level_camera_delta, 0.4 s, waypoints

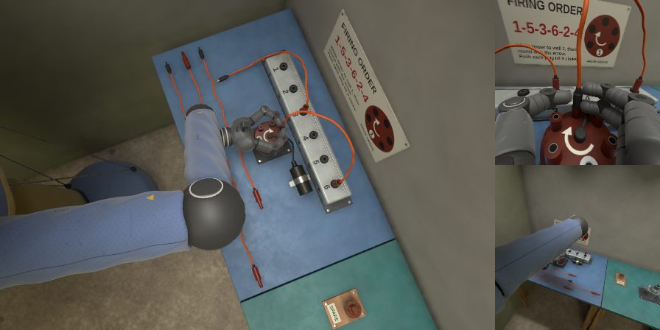R 119 1000 302, 97 16 20, 21 -2 -98, 14, tips 0 -20 158, 15 17 159, -15 16 158. Base. Camera 1121, 0 98 18, 100 0 0

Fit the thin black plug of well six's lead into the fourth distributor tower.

R501503499500500500518t500494500i500508501m500514501 B500500500
